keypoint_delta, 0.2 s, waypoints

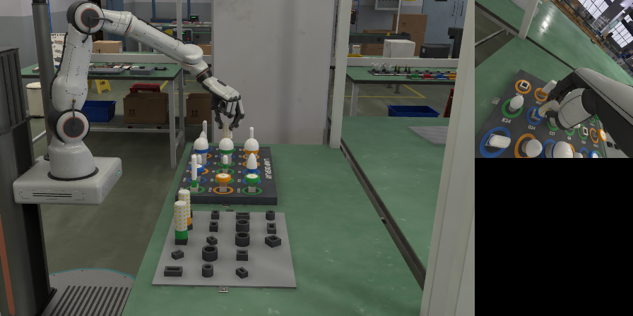R -35 508 1898, 1 100 -2, 98 -1 -19, 22, tips 21 44 176, 34 87 178, 9 88 178, -15 61 80, -31 60 72. Base. Camera 662, 0 32 95, 100 -1 0

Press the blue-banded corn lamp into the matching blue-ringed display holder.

R500506502514500495485500501t503524492i497486495m500489496r500500500l501500500 B500500500
